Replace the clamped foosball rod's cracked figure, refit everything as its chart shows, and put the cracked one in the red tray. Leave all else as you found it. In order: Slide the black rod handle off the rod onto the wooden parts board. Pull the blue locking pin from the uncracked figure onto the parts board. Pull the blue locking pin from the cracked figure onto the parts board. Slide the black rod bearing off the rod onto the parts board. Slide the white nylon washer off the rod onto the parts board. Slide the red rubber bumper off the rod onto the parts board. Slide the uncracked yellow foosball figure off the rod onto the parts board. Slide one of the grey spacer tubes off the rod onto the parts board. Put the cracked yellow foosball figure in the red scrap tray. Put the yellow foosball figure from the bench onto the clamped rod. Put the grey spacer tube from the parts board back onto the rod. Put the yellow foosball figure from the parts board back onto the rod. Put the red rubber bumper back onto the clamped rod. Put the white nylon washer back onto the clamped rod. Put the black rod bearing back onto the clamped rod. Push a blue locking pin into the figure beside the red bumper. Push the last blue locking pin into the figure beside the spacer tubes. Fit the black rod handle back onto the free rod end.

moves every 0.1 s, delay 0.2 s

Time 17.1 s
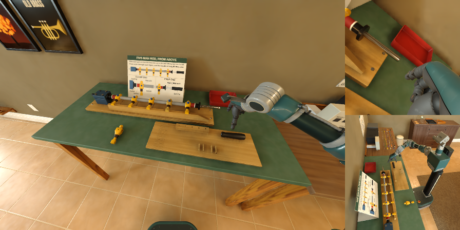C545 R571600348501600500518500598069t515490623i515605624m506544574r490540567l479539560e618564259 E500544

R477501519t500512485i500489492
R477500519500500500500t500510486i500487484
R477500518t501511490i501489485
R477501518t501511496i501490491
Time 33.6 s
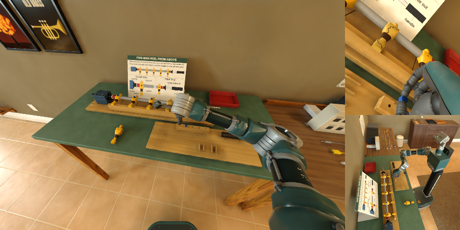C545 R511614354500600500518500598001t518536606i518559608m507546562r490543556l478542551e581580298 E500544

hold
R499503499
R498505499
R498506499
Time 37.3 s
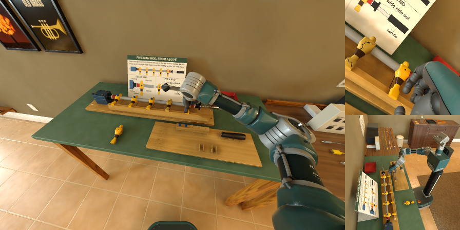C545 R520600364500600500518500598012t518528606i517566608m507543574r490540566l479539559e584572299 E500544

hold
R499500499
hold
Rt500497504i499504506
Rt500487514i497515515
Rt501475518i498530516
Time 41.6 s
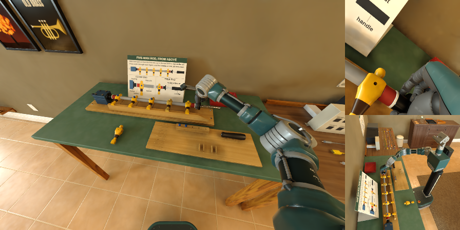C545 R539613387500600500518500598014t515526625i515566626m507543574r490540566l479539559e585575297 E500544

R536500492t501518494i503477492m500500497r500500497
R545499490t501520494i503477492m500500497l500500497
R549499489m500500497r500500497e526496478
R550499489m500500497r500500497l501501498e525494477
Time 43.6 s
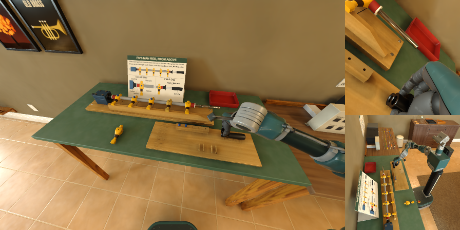C545 R562610333509600499518499598012t515528624i515564626m507545563r490543556l478542551e618567258 E500544

R489523482
R494524493
R497518497
R498511499
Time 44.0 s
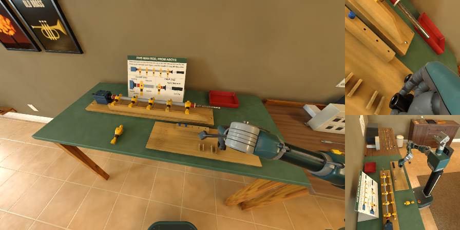C545 R555616320514599498518500598012t515528624i515564626m507545563r490543556l478542551e617571259 E500544

R498506499
hold
hold
R499500499500500501500t501515496i503483495
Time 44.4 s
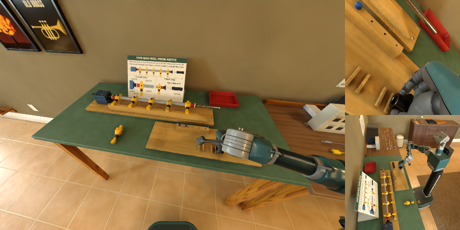C545 R555622320514599497518500598012t515528624i515564626m507545563r490543556l478542551e617573258 E500544

R499500499501500502500t500505499i501494499
R499500499501500502500t500499500i500501500
Rt500499500
Rt500498500i500501500
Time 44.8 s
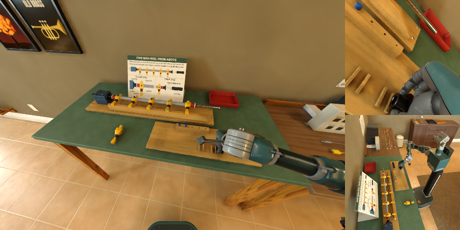C545 R555622320512599498518500598012t515527624i515565626m507545563r490543556l478542551e617572257 E500544

R498499499t500498500i500502500
R498489499500500499500t500495500i500507500m500500502r500499501l500499501
R498478501t500490500i500511499m500499506r500500503l500499504
R495472510t500490500i500511499r500499504l500499503e497491510
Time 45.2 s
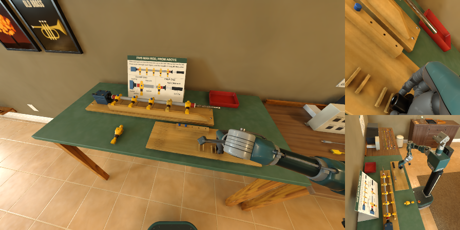C545 R555621320511599498518500598016t515525625i515567626m507545563r490543556l478542551e618572257 E500544

R491472522t500494500m499500506r500497505l501499506
R488480536i500503500m499500506r500498506l501499504
R485488544500500501500r500500503l501499504
R484492547500501503500r500500502l500500502
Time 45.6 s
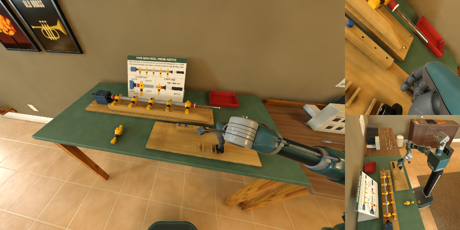C545 R553611325512599498518500598031t515515625i515579625m507544569r490542560l478540555e616570263 E500544

R485493548501501503500r500500502l500500501
R485493548502500502500e480502527
R485493548502500502500e479500526
R485494547501500503500r500500501e476501526
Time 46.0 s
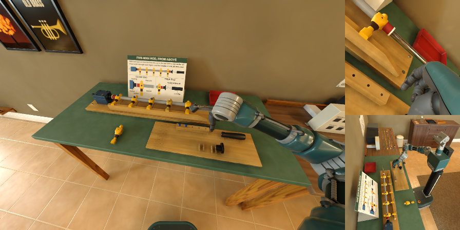C545 R547606345508600497519501598032t515514625i515579625m506544574r490540564l478539559e607573278 E500544

R485494548501500503500e475501525
R486493548502501503500e473499525
R486494546502501502500
R487499541502500502500
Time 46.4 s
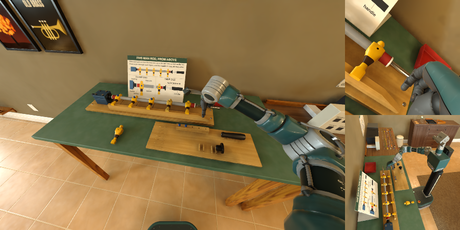C545 R541603367505600498519501598032t515514625i515579625m506544574r490540566l478539559e596572290 E500544

R489505534502500502500
R494511520
R497514508
R499511501
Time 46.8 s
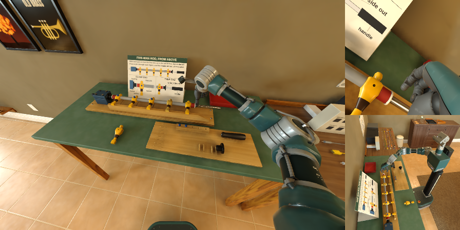C545 R536603385501600499519501598032t515514625i515579625m506544574r490540566l478539559e584571299 E500544

hold
hold
hold
R499507498i500499500
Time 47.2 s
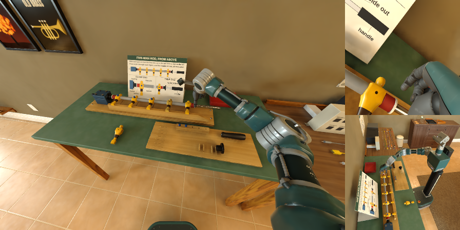C545 R535607388501600500519500598032t515514625i515579625m506544574r490540566l478539559e582573300 E500544

R499514498t500506499i500494499r500500499
R499515498t500502500i500498500r500499500
R499511498t500504500i500497500r500499500
R499506498t501510499i501490499m500500498r500500498l500500499
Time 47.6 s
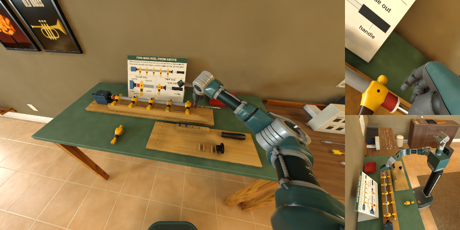C545 R536610388501600500519500598030t515516624i515578625m506544574r490540566l478539559e583575299 E500544

Rt500503500i500497500m500500501r500501500l501500500
Rt500498500i500502500m500500501
Rl500500501
Rt500502500i500498500r500500501
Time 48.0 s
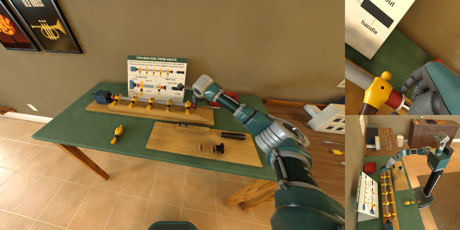C545 R536613387501600500519500598018t516524624i516570625m506544573r490540565l479539559e583576299 E500544

Rt500509500i500491500
Rt500512500i500489500
R498500499t500504500i500495500
Rt500503499m500500499r500500499l501500499
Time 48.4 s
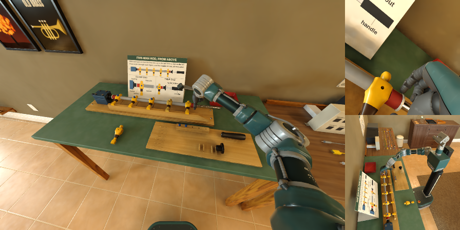C545 R536613387501600500519500598019t515523624i515571625m506544574r490540566l478539560e583576299 E500544

Rt501507498i501493498m500500497r500500497l501500497
Rt501510497i501491497
Rm500500497r500500497
Rt501511498i501490498m500500497r500500497l500500498
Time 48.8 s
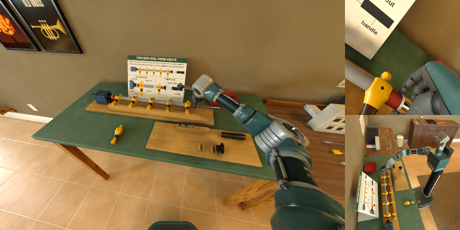C545 R535613388501600500519500598014t515527624i515568625m506544573r490540565l479539558e582576299 E500544

Rm500500497l501500498
Rm500500497r500500497l501501498
R501500498m500500497r500500497l500501498
R511500496
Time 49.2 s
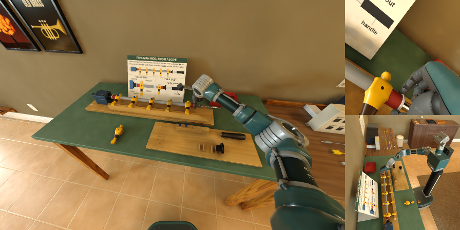C545 R535613388501600500519500598013t515527624i515567625m506544569r490540561l479539556e582576299 E500544

R523500494m500500497r500501497l500500498e516498490
R536500492e523497485
R546499491t500511497m500501497l500501498e527498480
R550500490e527499477
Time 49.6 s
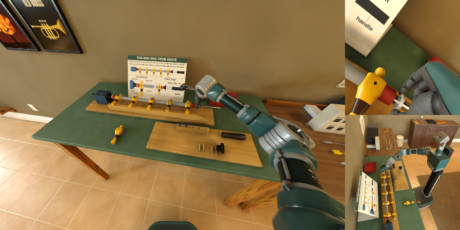C545 R541613386501600500519500598013t515527624i515567625m506544566r490540558l479540553e587576296 E500544

R551500489r499501499e526498476
R551500489500501500500e523498477
R548499489e520498478
R536498483t501511497r500502499e519497477
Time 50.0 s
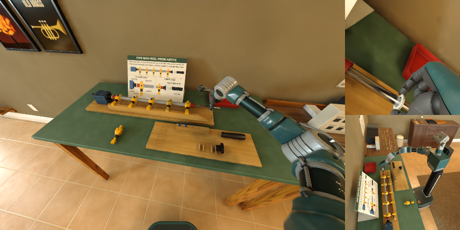C545 R562613383501600500519500598013t515527624i515567625m506545563r490541557l478541551e599574286 E500544

R521497474
R502495462
R487494453
R475495451
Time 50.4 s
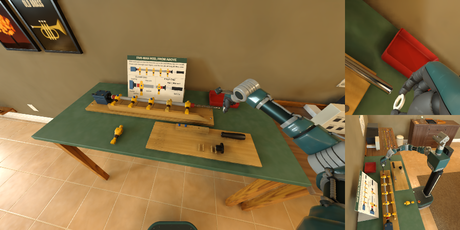C545 R578612375501600500520500598013t515528624i515567625m506545563r490543556l478541551e608572275 E500544

R467497454
R462499457
R459500459
R458500460e498501503
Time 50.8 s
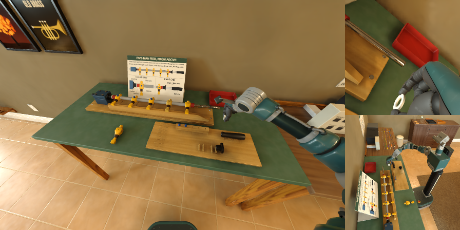C545 R570610356501600501520499598013t515528624i515567625m506545563r490543556l478541551e614571265 E500544

R457500461
R457500461
R458502461
R464509466
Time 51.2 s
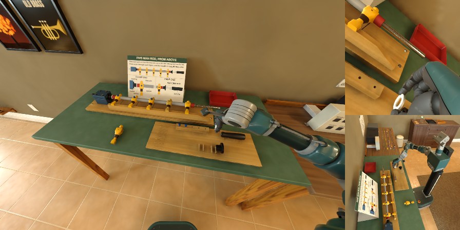C545 R553610339501600501520499598013t515528624i515567625m506545563r490543556l478541551e614571266 E500544

R471519474
R482526485
R492528493499500500500
R498523497
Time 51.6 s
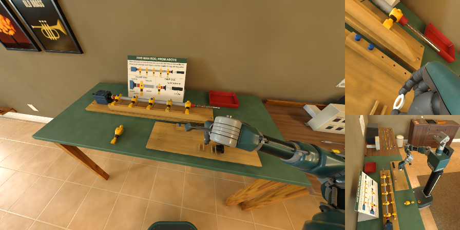C545 R538614325501600501520499598013t515528624i515567625m506545563r490543556l478541551e609577272 E500544

R499515499
hold
R498502499
hold
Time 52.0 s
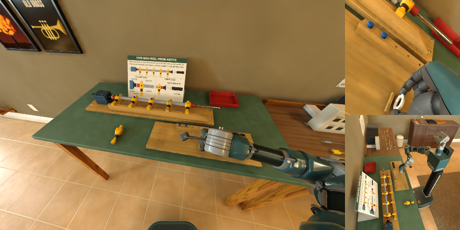C545 R536623323501600500520500598013t515528624i515567625m506545563r490543556l478541551e608582271 E500544

hold
hold
R498500499500501500500t501508498i501492498
R498500499500502500500t500503499i500497499
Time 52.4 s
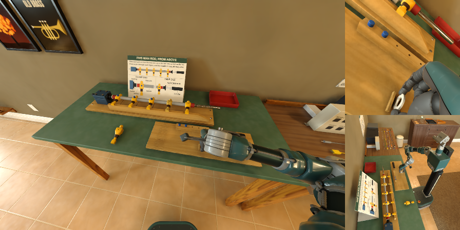C545 R536624323501600500520500598013t515528624i515567625m506545563r490543556l478541551e608582271 E500544

R499500499500502500500t500499500i500501500
Rt500499500i500501500
Rt500498500i500502500
R498499499t500498500i500502500
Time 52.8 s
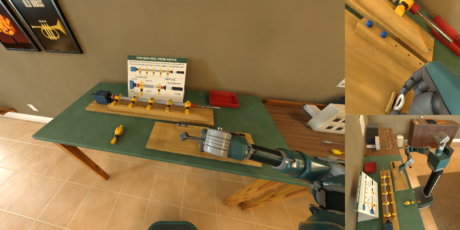C545 R536624323500600500522500597015t515526624i515569625m506545563r490543556l478541551e608582271 E500544

R498488499t500494500i500505500m500500502r500499501l500499501e504490499
R498476502500499500500t500491500i500508500m500499506r500499502l500499504
R498471514500498500500r500498506l500499503
R497472528500498499500m500500506r500499504l501499506
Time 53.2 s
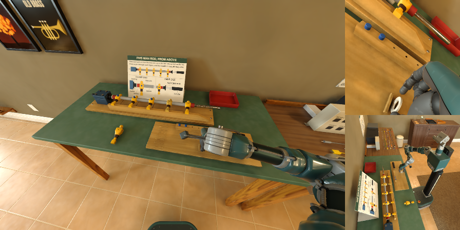C545 R536620324500600500522500598021t515522624i515573625m506545564r490543556l478541552e608581272 E500544

R496479541m500500506r500498506
R495486550500499500500r500499505l501499504
R495490553r500499503l500500502e485495520
R495491553m500500501r500500502l500500501e483495521
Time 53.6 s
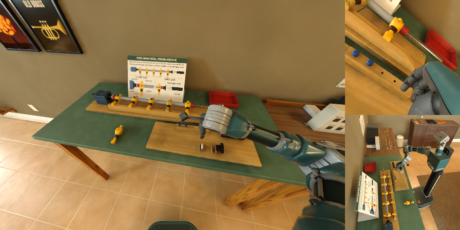C545 R535610338501600500520500598030t515516624i515578625m506544572r490540563l479539558e604577279 E500544

R496491552e482496520
R496491552501499500500
R496490553
R495492552
